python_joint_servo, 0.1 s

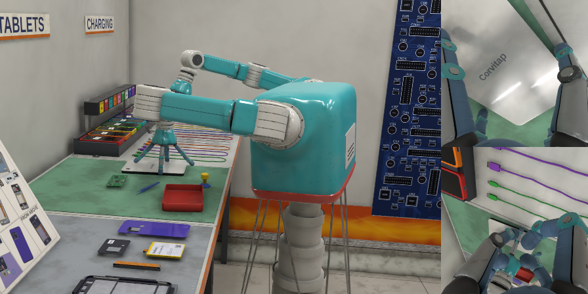R joints 88 55 -60 92 98 -80 -111, 545 -148 955, 18 34 -92, -97 24 -11, 6, tips 0 0 123, 19 0 91, 0 19 91, -19 0 91. L joints 96 31 -83 87 -85 81 4, 476 44 819, 0 0 -100, 34 -94 0, 126, tips 0 73 123, 94 0 110, 0 -73 123, -94 0 110. Torso joints 319. Base. Camera -283 1464 1303, 35 -90 -25, -93 -38 4
right.servo_j([1.541, 0.960, -1.039, 1.602, 1.704, -1.395, -1.935])
right.gripper.move(0.006)
right.move_thumb(0.000, 0.000, 0.123)
right.move_index(0.019, 0.000, 0.091)
right.move_middle(0.000, 0.019, 0.091)
right.move_ring(-0.019, 0.000, 0.091)
left.servo_j([1.676, 0.542, -1.450, 1.515, -1.476, 1.412, 0.074])
left.gripper.move(0.126)
left.move_thumb(0.000, 0.073, 0.123)
left.move_index(0.094, 0.000, 0.110)
left.move_middle(0.000, -0.073, 0.123)
left.move_ring(-0.094, 0.000, 0.110)
torso.move(0.319)
base.move(0.000, 0.000, 0.000)

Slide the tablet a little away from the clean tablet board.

right.move_index(0.019, 0.000, 0.092)
right.move_middle(0.000, 0.020, 0.091)
right.move_ring(-0.019, 0.000, 0.092)
left.servo_j([1.670, 0.539, -1.454, 1.514, -1.482, 1.406, 0.075])
left.move_index(0.096, 0.000, 0.108)
left.move_ring(-0.096, 0.000, 0.108)
base.move(0.000, 0.000, 0.001)
